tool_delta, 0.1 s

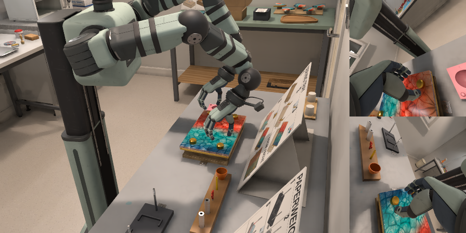R 107 599 913, 0 100 0, -98 0 -21, 45, tips 12 10 104, 18 68 105, 3 68 105, -11 68 102. L 96 599 1134, -2 100 0, 98 2 20, 44, tips 13 -11 104, 18 -68 105, 3 -68 105, -11 -68 102. Base. Camera 700, -3 49 87, 100 7 0

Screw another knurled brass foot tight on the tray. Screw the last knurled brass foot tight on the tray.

R500501477500500475499t500501500i500500500m500500500r500500500 L500498476499500474501t500500500i500500500m500500500r500500500 B500500500
